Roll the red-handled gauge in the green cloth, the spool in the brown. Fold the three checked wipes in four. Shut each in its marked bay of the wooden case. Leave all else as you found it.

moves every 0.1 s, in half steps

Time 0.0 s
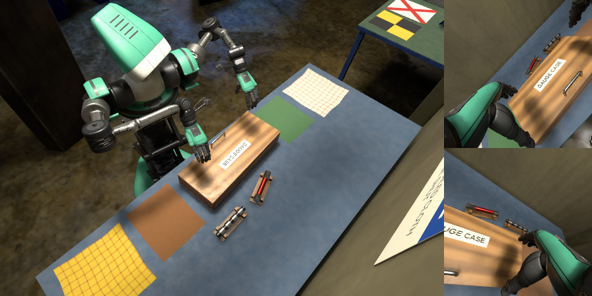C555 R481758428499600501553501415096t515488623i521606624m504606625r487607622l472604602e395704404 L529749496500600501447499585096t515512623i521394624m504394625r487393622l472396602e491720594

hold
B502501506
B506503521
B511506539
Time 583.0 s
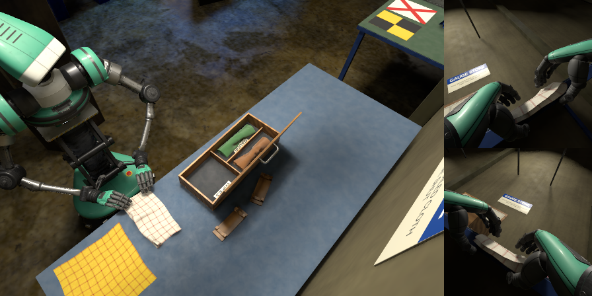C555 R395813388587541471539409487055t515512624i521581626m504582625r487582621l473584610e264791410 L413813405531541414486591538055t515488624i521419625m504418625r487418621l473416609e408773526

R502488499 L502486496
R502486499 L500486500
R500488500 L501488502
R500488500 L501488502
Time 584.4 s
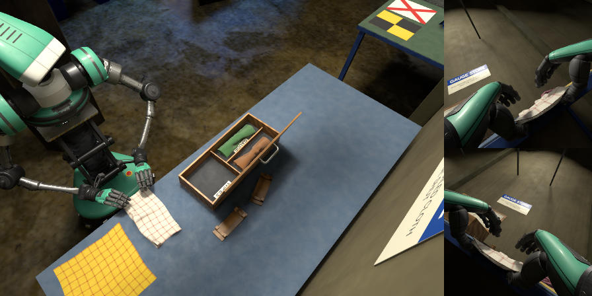C555 R395809388587541471539409487050t515514624i521579626m504580625r487580621l473582610e263791410 L413808405531541414486591538050t515486624i521421625m504420625r487420621l473419609e409772528

R497502503t500506500i500495500m500495500r500495500l500497500 L497504505t500494500i500505500m500505500r500505500
R497502503t500504500i500494500m500495500r500495500l500497500 Lt500496500i500505500m500505500r500505500l500505500
R497502503t500504500i500494500m500495500r500495500 L498502504t500496500i500505500m500505500r500505500l500506500
R496502501t500504500i500494500m500495500r500495500l500497500 L498502504i500505500m500505500r500505500
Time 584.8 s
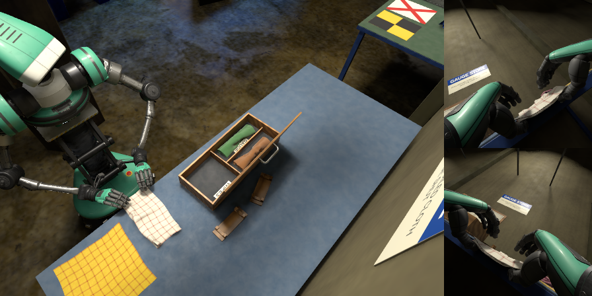C555 R394809388587541471539409487038t515520624i521572626m504573625r487574621l473579610e263791410 L412809406531541414486591538038t515480624i521427625m504427625r487427621l473426609e409772528

R496502501t500504500i500494500m500495500r500495500l500497500 L498502504t500496500i500505500m500505500r500505500l500505500
R496502501t500504500i500494500m500495500r500496500l500497500 L498502504t500496500i500505500m500505500r500505500l500505500
R497502503t500504500i500494500m500495500r500496500l500497500 Lt500496500i500505500m500505500r500504500l500505500
R497504503t500504500i500494500m500495500r500496500l500497500e498504507 L498502504t500496500i500505500m500505500r500504500l500505500
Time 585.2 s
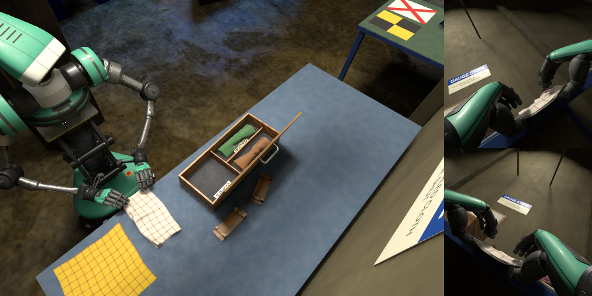C555 R393810388587541471539409488027t515524624i521565626m504567625r487569621l473575610e262791410 L412809406531541414486591538028t515476624i521433625m504433625r487432621l473432609e409772529

R497502503t500504500i500494500m500495500r500496500l500497500 L498502504t500496500i500505500m500505500r500504500l500505500
R497502503t500505500i500494500m500495500r500496500l500496500 L498504504t500495500i500505500m500505500r500504500l500504500
R497502503t500505500i500493500m500495500r500496500 Lt500495500i500505500m500505500r500504500l500504500
R496504501t500505500i500493500m500495500r500496500l500496500 L498502504t500495500i500505500m500505500r500504500l500504500
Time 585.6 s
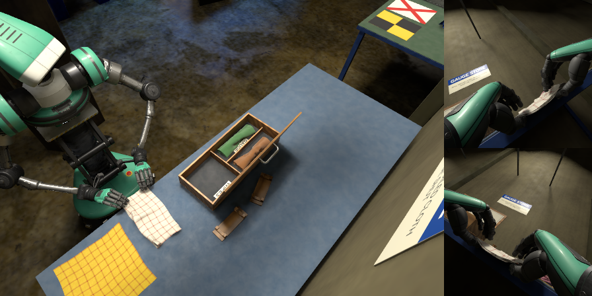C555 R393811389587541471539409487015t515529625i521557626m504561625r488564621l473571610e261791411 L412810407531541414486591538017t515471624i521439625m504439625r487437621l473437609e409772529

R496504501t500505500i500493500m500495500r500496500l500495500 L498502504t500495500i500505500m500505500r500504500l499504500
R496502501t500505500i500493499m500495500r500496500l500495500 L498502504t500495500i500505500m500505500r500505500l500504500
R497502503t500505500i500493498m500495500r500496500l500494500 L498502504t500495500i500505500m500505500r500505500l500504500
R497500503t500505500i500494498m500495500r500496500l500494500 L498502504t500495500i500505500m500505500r500505500l500505500
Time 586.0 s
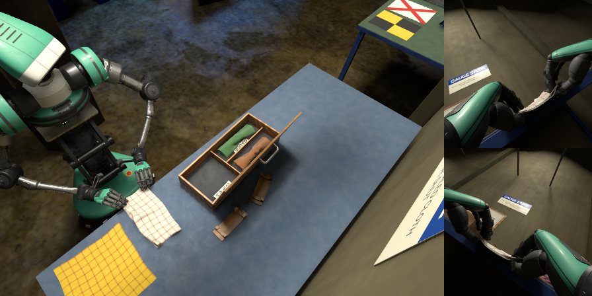C555 R392811389587541471539409487002t515535625i521549625m504555625r487559621l472565610e261791410 L411810408531541414486591538005t515465624i521445626m504445626r487443621l473442609e409772530

Rt500505500m500495500r500496500l500494500 Lt500495500i500505500m500505500r500505500l500505500
Rt500506500m500495500r500495500l500494500 Lt500495500i500506500m500506500r500505500l500505500
Rt500507499m500494499r500495500l500494500 L500500500t500494500i500506499m500506500r500505500l500505500
Rt500509499m500494499r500495500l500494500 Lt500493499i500506498m500506499r500505500l500505500
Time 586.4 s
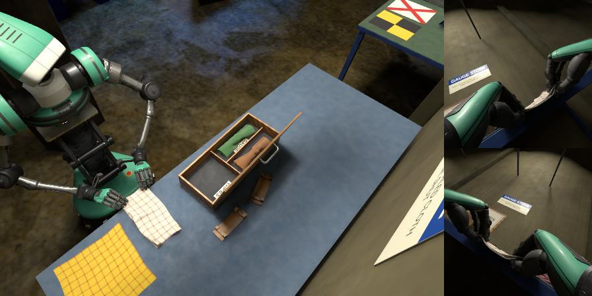C555 R392811389587541471539409487000t515536626i522550625m504551626r487553621l472557610e261791411 L411811408531541414486591538000t515464626i521449626m504448627r487449622l473448609e409772530

Rt501513496i499495498m501496498r500493500l500491499 Lt501488497i500507498m500505498r500505500l500504500
Rt503528489i498487495m501493496 Lt502473489i498515494m501509495
Rt505541478i497478490m501488493 Lt505460479i497522489m502513492
R500502500t506543475i496476488m501487492 Lt506456475i497525487m502515491
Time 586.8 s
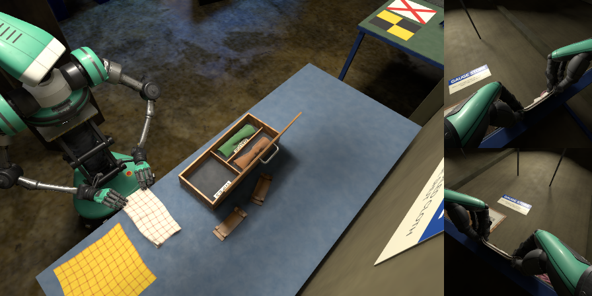C555 R392811389587540471539409488000t515538625i522550626m502550625r487548622l472549609e261791411 L411810408531541414486591538000t514462625i520449626m507449626r487453622l473451609e409772530

Rt506543475m502487493 Lm500514492
Ri497476488 Lt506458476
hold
Rt505543476m499487493
hold
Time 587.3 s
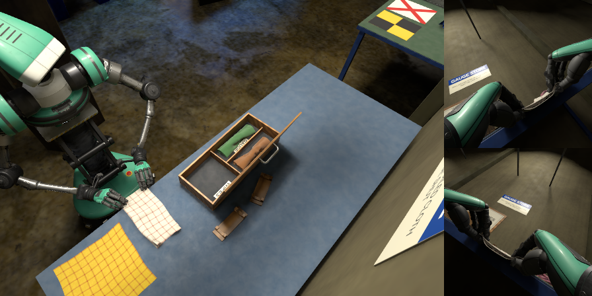C555 R392811389587540471539409488000t516539625i521550626m506550626r487548622l472549609e261791410 L411810408531541414486591538000t515461625i522449626m505449626r487453622l473451609e409772530

hold
hold
Re502490483
Re504484473
